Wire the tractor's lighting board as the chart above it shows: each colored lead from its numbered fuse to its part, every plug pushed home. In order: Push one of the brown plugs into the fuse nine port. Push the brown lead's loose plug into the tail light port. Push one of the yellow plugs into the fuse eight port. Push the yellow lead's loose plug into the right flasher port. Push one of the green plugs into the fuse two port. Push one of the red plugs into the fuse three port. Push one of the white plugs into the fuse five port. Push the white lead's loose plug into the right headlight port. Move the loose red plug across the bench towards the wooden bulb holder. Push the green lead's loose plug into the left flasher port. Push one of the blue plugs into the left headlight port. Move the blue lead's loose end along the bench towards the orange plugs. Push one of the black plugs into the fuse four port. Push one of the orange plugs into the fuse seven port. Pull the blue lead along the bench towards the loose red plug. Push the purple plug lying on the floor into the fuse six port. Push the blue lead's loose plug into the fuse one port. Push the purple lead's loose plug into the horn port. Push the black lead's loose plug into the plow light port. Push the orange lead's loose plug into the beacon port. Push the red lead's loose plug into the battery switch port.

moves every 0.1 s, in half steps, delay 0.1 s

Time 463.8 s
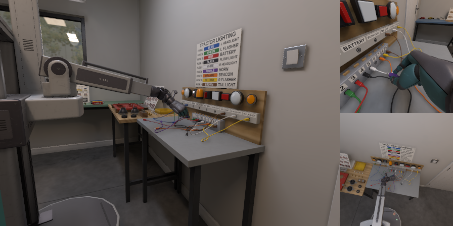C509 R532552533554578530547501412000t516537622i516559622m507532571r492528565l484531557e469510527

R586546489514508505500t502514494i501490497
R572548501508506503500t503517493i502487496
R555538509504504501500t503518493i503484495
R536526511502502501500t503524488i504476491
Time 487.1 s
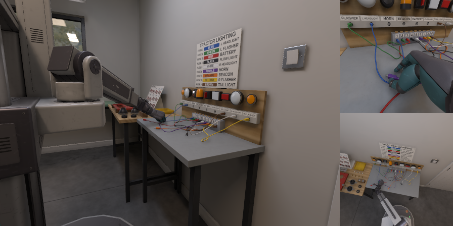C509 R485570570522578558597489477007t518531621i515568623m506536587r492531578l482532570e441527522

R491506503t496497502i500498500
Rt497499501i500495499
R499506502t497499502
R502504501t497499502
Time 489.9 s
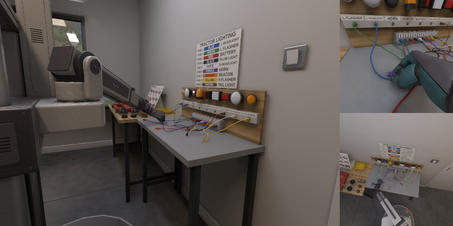C509 R486570575522578558597489477000t518540622i520560622m507532570r492528564l483531557e442527527

Rt500520491i499480493
Rt500518492i498482494
Rt500517493
Ri502483495
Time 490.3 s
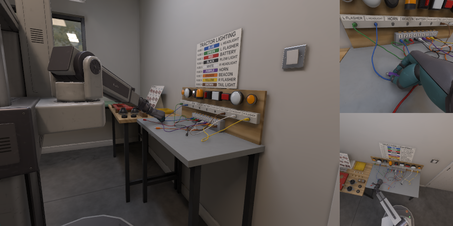C509 R486570576522578558597489477000t517540622i517560622m507532570r492529564l483532556e442527527

Ri502483495
Rt500516493
Ri501484495
R499500497
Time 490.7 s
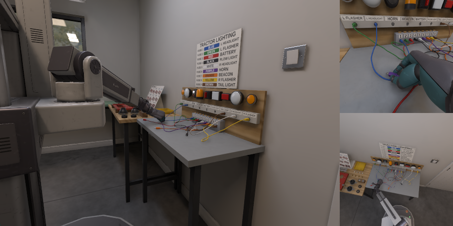C509 R486570576522578558597489477000t517539622i516560622m507532570r492529564l483532556e442527527

R496494488
R495480472500502500500
R495460455500506500500
R507444449502516501500
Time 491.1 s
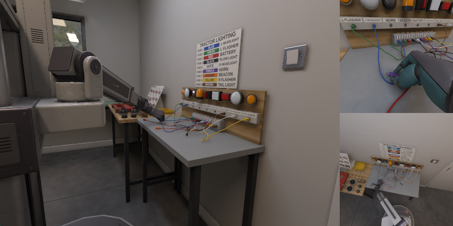C509 R485565570523578558596489476000t517539622i516560622m507532570r492529564l483532556e440523522

R521436452502528504500
R539438469502534504500
R551448489503538502500
R562460509503540502500
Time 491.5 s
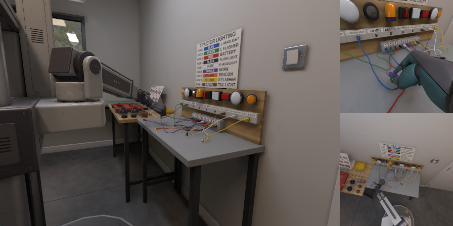C509 R492553563534578553589492454000t517539622i516560622m507532570r492529564l483532556e443512523

R567468522503540502500
R573472531503538502500
R576476534503538502500
R581478537503538502500
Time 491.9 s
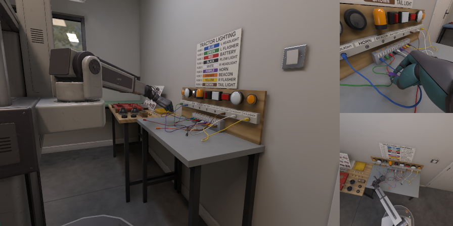C509 R507547569546578543572495431000t517539622i516560622m507532570r492529564l483532556e454507541

R584480541503538502500
R586482541503536502500
R587480539502534501500
R581484534502528501500
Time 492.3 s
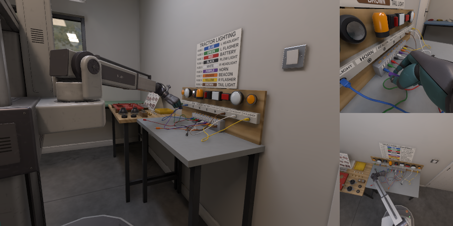C509 R525542577555578531552498414000t517539622i516560622m507532570r492529564l483532556e472503561

R568490528503522499500
R551494518503512499500
R534496511
R517498507500502500500
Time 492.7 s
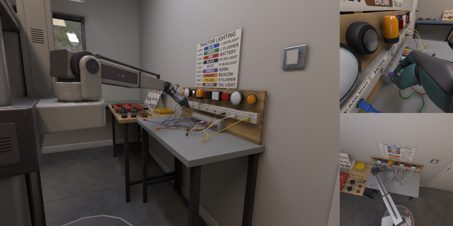C509 R535541581557578526542499409000t517539622i516560622m507532570r492529564l483532556e482502569

hold
hold
hold
hold
R509498497
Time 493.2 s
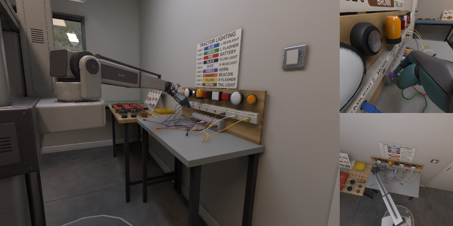C509 R537541582558578526542499409000t517539622i516560622m507532570r492529564l483532556e484502571

R515498496
R517498500
R513500502
R510500502
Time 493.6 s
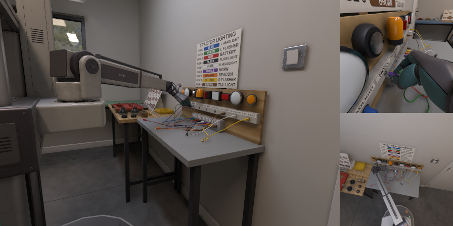C509 R539541582558578526542499409000t517539622i516560622m507532570r492529564l483532556e486502571

R509500501
hold
hold
hold
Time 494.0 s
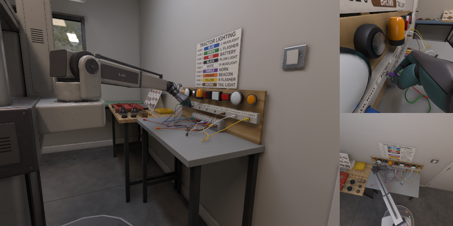C509 R540540582558578526542499409000t516539622i516560622m507532570r492529564l483532556e487502571

hold
R508502503
R511502505
R514502507
R515502510
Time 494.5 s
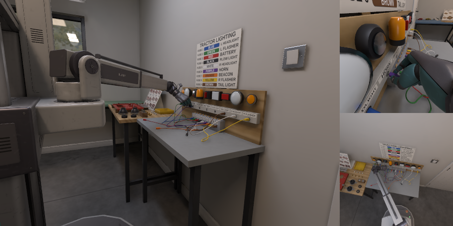C509 R541540583558578525541499409000t515539622i516560622m507532570r492529564l483532556e488502572

R515504513t504517493
R514506515
R514506515t507518493i503482495
R510504510
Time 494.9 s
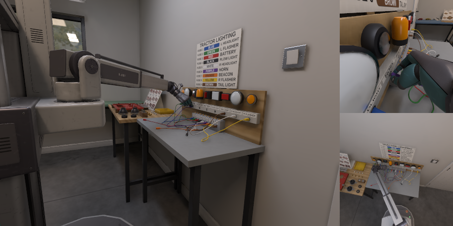C509 R542541585558578525541499409000t514540622i516561622m507532570r492529564l483532556e489502574

R509504504
R512504504
R513504502
hold
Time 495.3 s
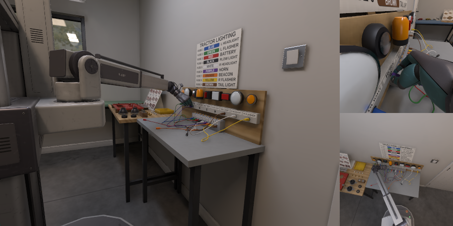C509 R542541584558578525541499409000t514539622i516561622m507532570r492529564l483532556e490502574

hold
Rt507518492i503484495
R508504503t507517493
Rt505513495i502488497r500500499
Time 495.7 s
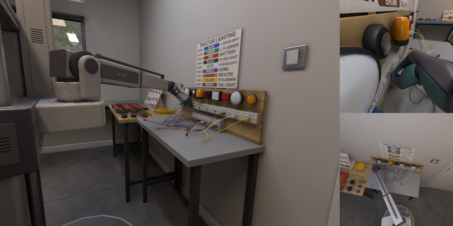C509 R543541584558578525541499409000t515539622i517560622m507532570r492529564l483532556e490502573

R506502502t501504498i500496499
R504500501t499500500i499500500r499500500l499500500
R503500499t499500500i499501500r499500500l499500500
R501500498t500500499i500501500r500500499l501500500
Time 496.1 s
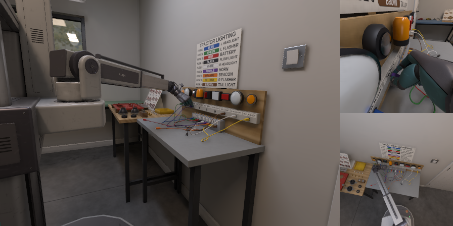C509 R543540584558578525541499409000t514537622i516561622m507532570r491529564l482531556e490502573

R501500496t500500499i500501500r501500500l501500500
R499500494t500497499i499503500m500500501l501500501
R496500495t500493500i499506501m500500505r500500503l500499504
R493500495t501492500i500504501m499502511r499501506l500499507
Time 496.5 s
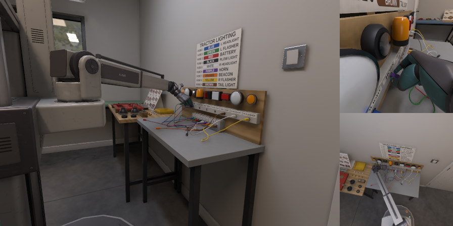C509 R543541584558578526542499409000t514534622i515565623m507532572r492529565l483531557e489502572

R492502494t501496500i500501500m499502508l500500505
R492504494501500498500r499502509l500501508
R495502497t500501500i500499500m500501503
Rm500501503r500502506l500501505
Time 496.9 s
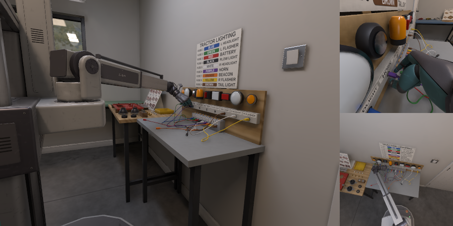C509 R541541583558577526542499409006t515529622i516566623m506534580r491530574l482531565e488503571

Rm500501503
Rt500503500i500499500m500502505l500501504
R499500497t500505500i500496499l500501503
Ri501495499
Rt500504500i500498500
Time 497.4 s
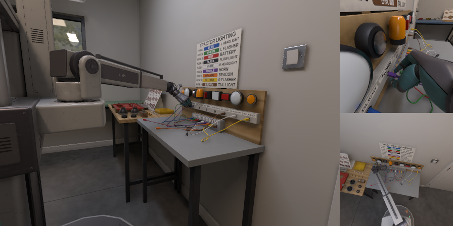C509 R541541583558577526542499409002t515533622i516563622m506536586r491532578l482532570e487503571

Rt500504500i500502501
Rt500504500
Rt500499500i500499500
Ri501496499
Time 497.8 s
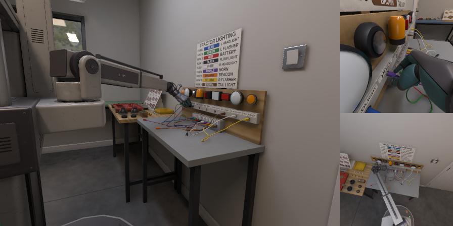C509 R540541583558577526542499409000t515536622i516563622m506536587r491532578l482532570e487503571

Ri501495499
hold
Rt501512495i501491498m500499499r500499498l501500499
Rt503525488i503478492m500498496r500499496l501499496
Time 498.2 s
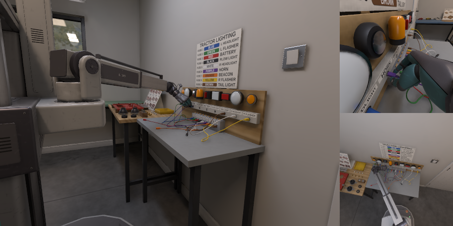C509 R541541583558577526542499409000t515535622i517560622m506536587r491532578l482532570e487503571

Rt505534481i506468485
Rt504531483m500498496r500499496l502499496
Rt504531483i502466482m500498496r500499496l502500496
R502498501t505530484i505468485m500498496r500499496l501500496
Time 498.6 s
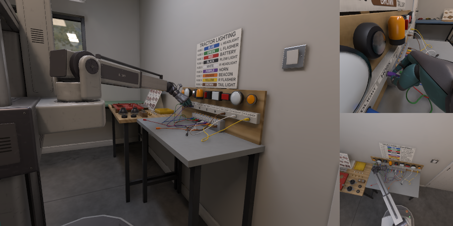C509 R541541583558577526541499409000t515539621i518559622m506535583r492531575l483531566e487503571

Rt505529485i505471487m500499496r500499496l501499496
Rt505528486i505473488m500499496r500499496l500499496
R501500498t505525488i505474490m500499496r500499496l500500496
Rt504524489i504476491m501499496r500499496
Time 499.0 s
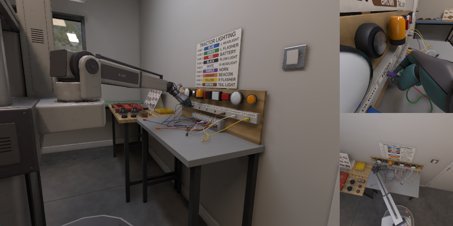C509 R541541583558577526542499409000t515538621i516559622m506533579r492529570l484530561e487503571

R503500499t504522489i504477491m501499496r500500496l500501498
R504502501t504520491i503481493m500499496r500500496
R507502505t503517493i502483495m500499496r500500496
R507502507m500500497
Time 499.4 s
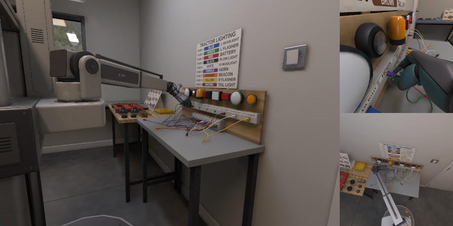C509 R541541583558577526542499409000t514538621i516559622m507532573r492529566l483531557e487503572

R508502510t505520491i504478492
R506502512t505519492i504480493m500501498
R508502510
R511502505t504519492i503477492
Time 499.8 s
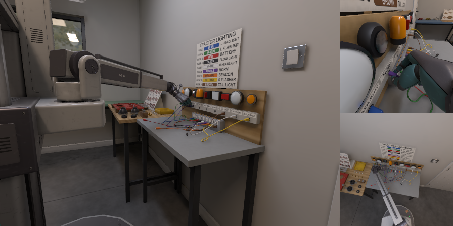C509 R541541584558577526541499409000t515539621i517561622m507532571r492529565l483531556e488503573

R513502502t505520491i500469487
R512504501t506521489i502467485
R509504501t509522489i506471489
R509504501t509522489i505473489
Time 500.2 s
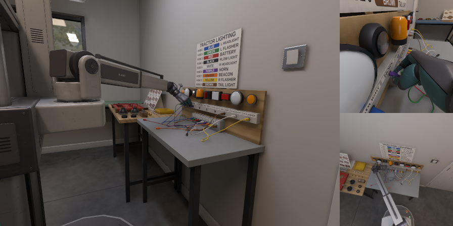C509 R542541584558577526541499409000t512540621i516560622m507533570r492529564l483531556e488503573

hold
hold
R510504500
R513502499t510525487i506469487
R512502501t510527486i506468486
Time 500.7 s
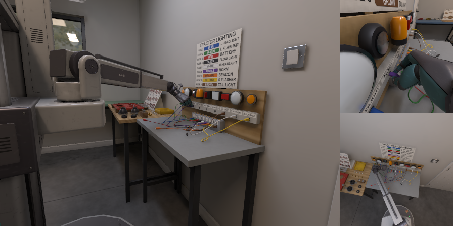C509 R542541584558577526542499409000t512539621i516560622m507533570r492529564l483531556e488503572

R511504505t511527485
Rt511526487i506472488
Rt511523489i505475490
Rt510520491i504477492
Rt510519491i504478492
Rt508515494i503483495
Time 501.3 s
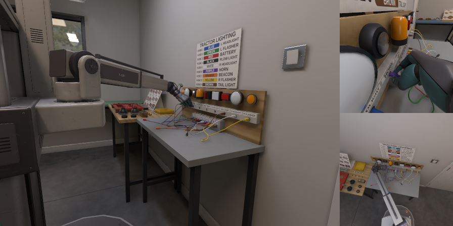C509 R542541584558577526541499409000t513539621i516560622m507533570r492529564l483531556e489503573

R508502503t503505498i501495499r500500499
R503500502t500501500i500501500r500500501
R503500499t499500500r499500500
R501500498i500501500r500500499
Rt500500499r500500499
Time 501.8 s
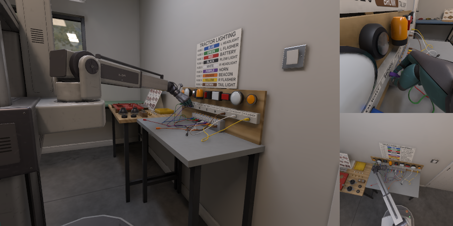C509 R542541584558577526542499409000t512537622i516561622m507533570r492529565l483531557e489502572

R499496494t500498499i499503500
R489486488t501493500i499505501m500500504r500500503l500499504
R478474480499498502500t503493500m500500507r500501505l500500504
R468464458496492502500t503495500i500502500m499502511r500501505l500500509
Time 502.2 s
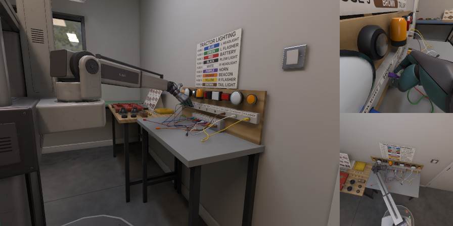C509 R540539582558577526542499409002t512532621i515565623m507533572r492529567l483531558e486500570

R465460434496486502500t502498501i500499500m500502506l500500505
R473468408493480503500t500500501m500501503r499501503l500501508
R485484395491476503500m500501503r499501503l500501506
R497500388491474503500t500501500m499502507r500501503
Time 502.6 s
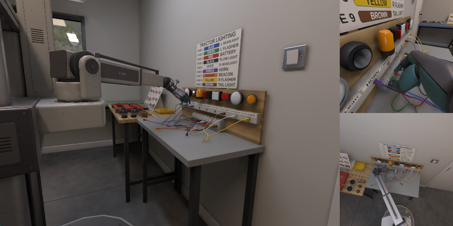C509 R534532567553579529552496415006t515529622i515565623m507534580r492530573l482531566e479494548

R504508386489474505500r500501503
R510514388489474505500r500501502l500501502
R513516390491472503500l500501502
R514516395491474503500r500500501
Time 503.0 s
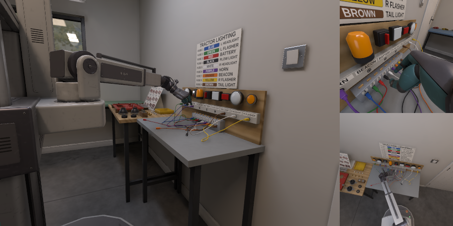C509 R535534543545583533569492428006t515530622i515565623m506536587r492532577l482532569e478495520

R513514404492476504500
R509510424492478504500
R504506445493482503500
R503502471494490501500
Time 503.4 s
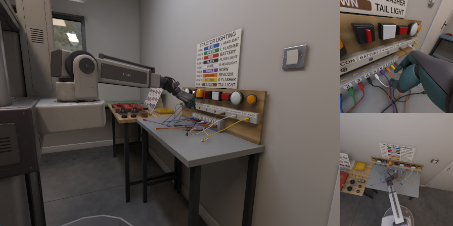C509 R536537525536586536581491442006t515530622i515565623m506536587r492532578l482532570e479496500

hold
R503500499
hold
B499500500
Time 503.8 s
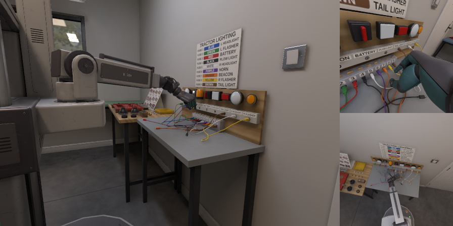C509 R537537523535587535582490444006t515530622i515565623m506536587r492532578l482532570e479496499

B492503500
B478508500
B464514500
B454518501
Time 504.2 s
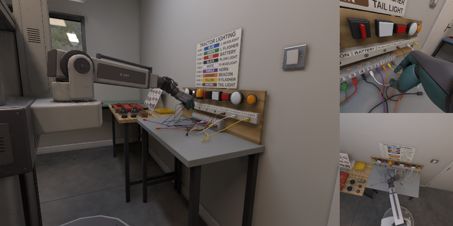C509 R528537521535587535582490444006t515530622i515565623m506536587r492532578l482532570e470496497

B452519501
B455517500
B464514500
B478509500
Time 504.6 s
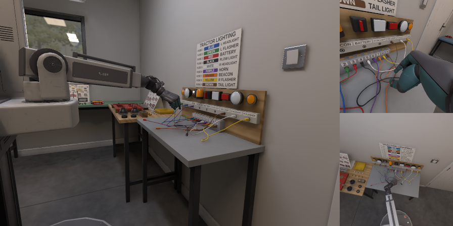C509 R508536517535587535582489444006t515530622i515565623m506536587r492532578l482532570e451496493

hold
hold
hold
hold
